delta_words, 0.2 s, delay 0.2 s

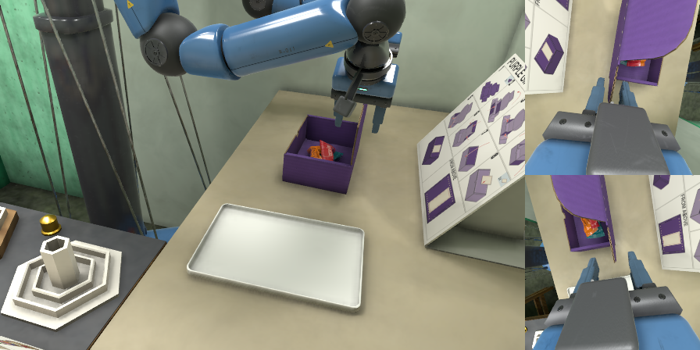R 182 286 644, 14 88 45, 95 1 -31, 55. L 278 312 929, -17 87 -47, -95 -1 31, 30. Base. Camera 483, 2 54 84, 100 -4 0

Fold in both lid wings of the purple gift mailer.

R right 4 down 24 away 13 tipaway 0 L right 2 up 1 away 6 tipaway 2 tipright 1 B500500500
